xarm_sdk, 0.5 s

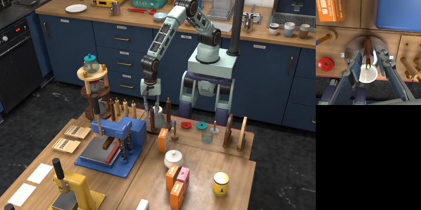R 577 -142 141, 1 0 -100, 35 -94 0, 31. Base. Camera 1775 402 1172, -74 -31 -60, -37 93 -3
arm.set_servo_cartesian([577.2, -142.4, 140.7, 179.9, -0.3, 20.4])
arm.set_gripper_position(193)
base.move(0.0, 0.0, 0.0)

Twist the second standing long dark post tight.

arm.set_servo_cartesian([577.2, -142.2, 141.0, 179.9, -0.3, 89.0])
base.move(0.0, 0.1, 0.0)
